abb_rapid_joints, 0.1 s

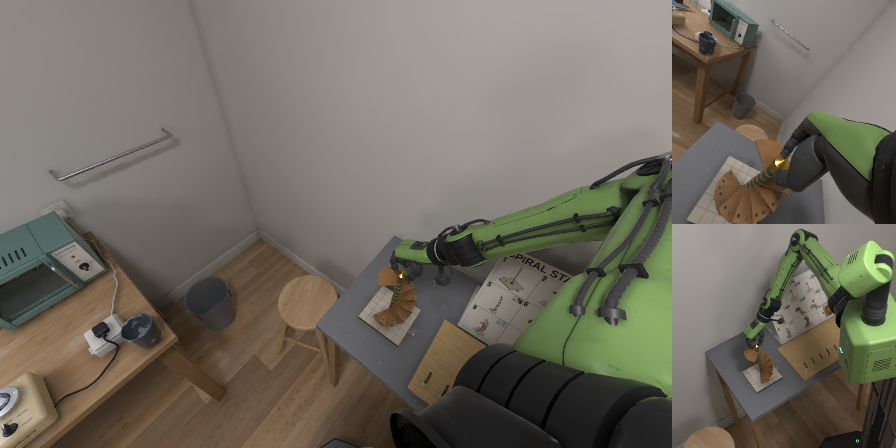R joints -52 100 109 -8 86, 397 -394 241, 1 0 -100, 95 31 1, 10, tips 15 30 125, 16 65 125, 7 45 69, -11 42 62. Torso joints 903. Base. Head -29 46. Camera 121 -39 859, 61 -33 -72, -48 -88 0
MoveAbsJ [-51.7,100.4,109.0,-8.2,86.0], vmax, fine, tool0;
g_MoveTo 10.1;
Set_thumb [14.7,29.7,124.5];
Set_index [15.8,64.6,125.3];
Set_middle [6.7,45.0,69.2];
Set_ring [-10.7,41.8,61.7];
Set_torso [902.8];
Set_base [0.0,0.0,0.0];
Set_head [-28.6,45.9];

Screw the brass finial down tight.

MoveAbsJ [-51.7,100.4,109.1,-8.3,86.0], vmax, fine, tool0;
g_MoveTo 14.0;
Set_thumb [16.0,25.6,124.5];
Set_index [15.5,67.7,125.3];
Set_middle [6.7,45.0,68.8];
Set_ring [-10.7,41.8,61.8];
